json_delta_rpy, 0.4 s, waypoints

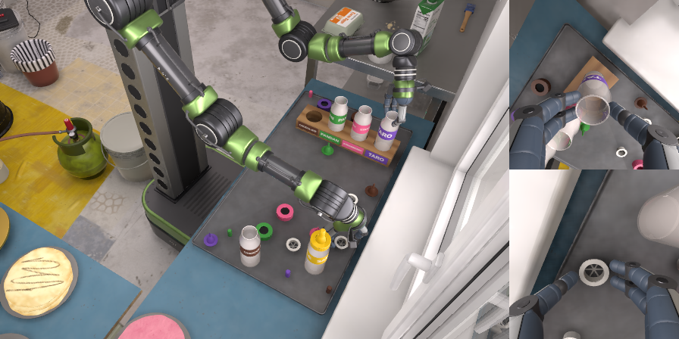R 738 -157 32, -1 0 -100, -77 -64 0, 41, tips 0 -30 145, 12 29 147, -12 29 146. L 676 227 181, 0 1 -100, 64 -77 -1, 33, tips 0 25 144, 12 -25 146, -12 -25 146. Base. Camera 885 -777 1137, -36 49 -79, 81 59 -1

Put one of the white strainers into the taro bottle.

{"right": {"position": {"x": -0.3, "y": 0.5, "z": -0.8}, "rotation": {"roll": -0.1, "pitch": -0.8, "yaw": 0.0}, "grip": 0.13, "thumb": {"thumb_x": 0.0, "thumb_y": 11.4, "thumb_z": -0.4}, "index": {"index_x": 0.0, "index_y": -10.4, "index_z": -0.7}, "middle": {"middle_x": 0.0, "middle_y": -11.4, "middle_z": -0.3}}, "left": {"position": {"x": -0.5, "y": 0.4, "z": -17.0}, "rotation": {"roll": 0.0, "pitch": -0.1, "yaw": 0.0}, "grip": 0.15, "thumb": {"thumb_x": 0.0, "thumb_y": -1.5, "thumb_z": -0.5}, "index": {"index_x": 0.0, "index_y": 1.5, "index_z": -0.5}, "middle": {"middle_x": 0.0, "middle_y": 1.0, "middle_z": -0.5}}, "base": {"forward": 0.0, "left": 0.1, "turn_left": 0.0}}
